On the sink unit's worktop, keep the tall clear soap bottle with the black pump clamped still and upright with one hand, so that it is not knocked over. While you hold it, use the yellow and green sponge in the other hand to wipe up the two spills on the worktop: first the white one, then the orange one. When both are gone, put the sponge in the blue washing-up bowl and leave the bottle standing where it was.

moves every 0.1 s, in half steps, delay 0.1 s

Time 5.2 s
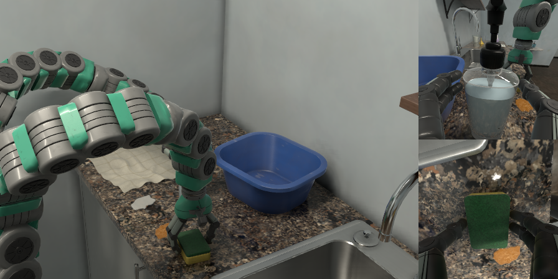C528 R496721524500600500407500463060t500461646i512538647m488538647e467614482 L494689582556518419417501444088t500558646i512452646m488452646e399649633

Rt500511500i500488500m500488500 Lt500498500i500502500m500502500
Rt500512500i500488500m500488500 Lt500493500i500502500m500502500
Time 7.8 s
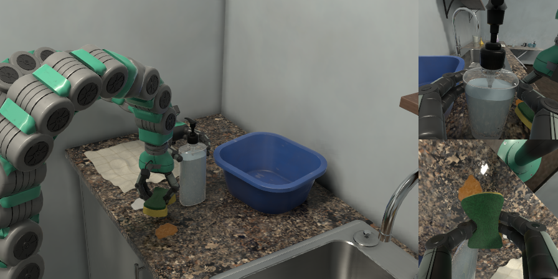C528 R468711562500600499405500533026t500476645i512520646m488520646e444603517 L495689582556518419417501444073t500549646i512458646m488458646e399648633

R448502571500534500500
R447504568503534500500
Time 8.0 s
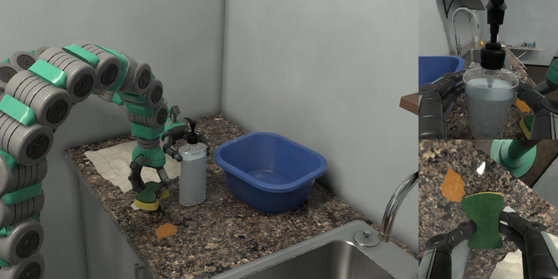C528 R462711569500600499410500544026t500476645i512520646m488520646e439603525 L495689582556518419417501444073t500549646i512458646m488458646e399648632

R453512562503532500500
R459520552501528501500
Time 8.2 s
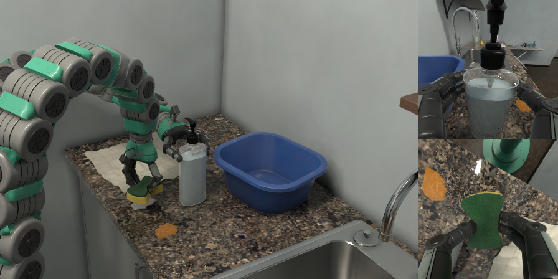C528 R457712576500600500417500555026t500476645i512520646m488520646e435604531 L495689582556518419417501444073t500549646i512458646m488458646e399648632

R474524533501520501500
R488522516501512501500
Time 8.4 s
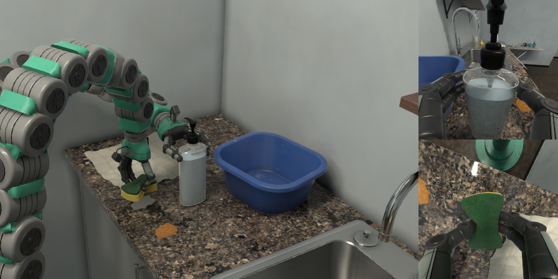C528 R454715581500600500422500563026t500476645i512520646m488520646e433606535 L495689582556518419417501444073t500549646i512458646m488458646e399648632

R496514507
R499506501
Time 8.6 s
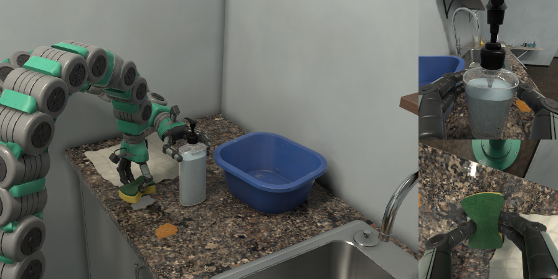C528 R453716581499600500423500564026t500476645i512520646m488520646e433607537 L495689582556518419417501444073t500549646i512458646m488458646e399648633

hold
hold
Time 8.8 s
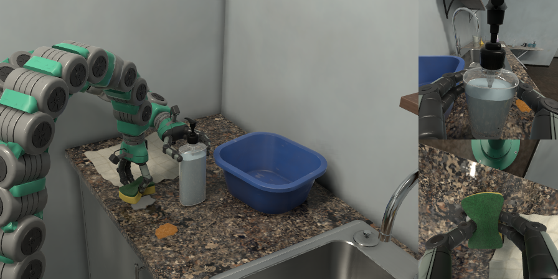C528 R453716581499600500423499563026t500476645i512520646m488520646e433607536 L495689582556518419417501444073t500549646i512458646m488458646e399648632

R500512500
R500524500
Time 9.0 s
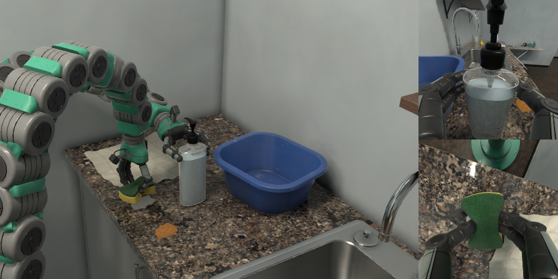C528 R453718581499600500423499563026t500476645i512520646m488520646e433607537 L495689582556518419417501444073t500549646i512458646m488458646e399648632

R501530499499502499500
R501528496
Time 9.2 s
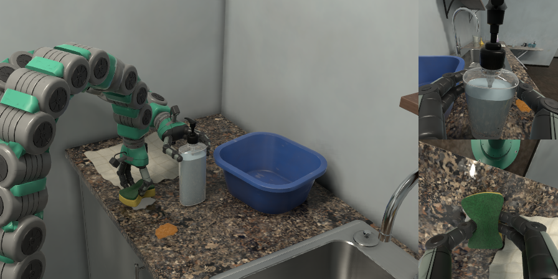C528 R453720581500600500423500564026t500476645i512520646m488520646e433609538 L495689582556518419417501444073t500549646i512458646m488458646e399648632

R502518486501500499500
R507508474
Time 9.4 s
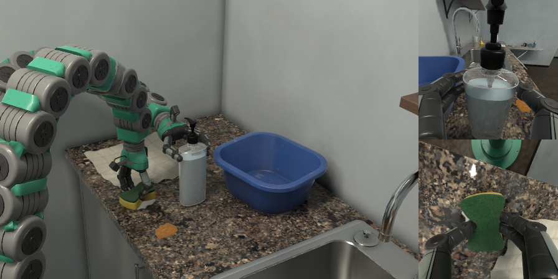C528 R453722579500600500423500564026t500477644i512520646m488520646e433610538 L495689582556518419417501444073t500549646i512458646m488458646e399648633

R521504468t500511497
R534502468
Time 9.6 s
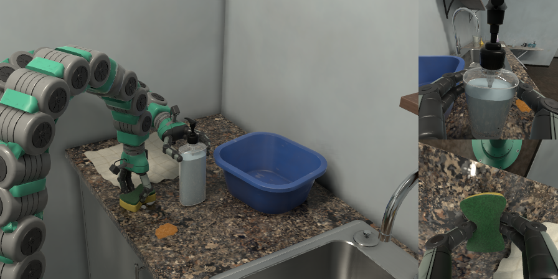C528 R456723576500600501423500564025t500477644i512520646m488520646e435609535 L495689582556518419417501444073t500549646i512458646m488458646e399648632

R537502479
R532502494
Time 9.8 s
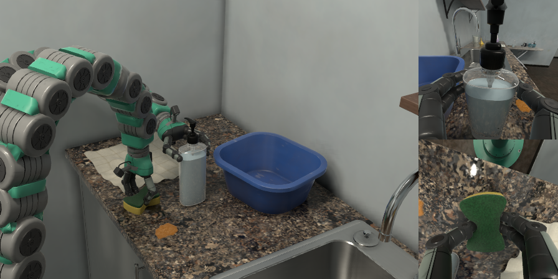C528 R459723574500600501423500564025t500477644i512520646m488520646e438609533 L495689582556518419417501444073t500549646i512458646m488458646e399648632

R518502510
R502502525
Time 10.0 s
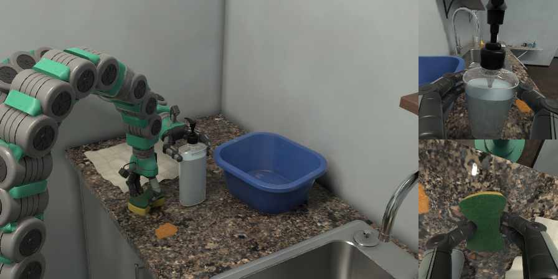C528 R461723575500600500423500564025t500477644i512520646m488520646e439610534 L495689582556518419417501444073t500549646i512458646m488458646e399648633

R484500534
R469500534
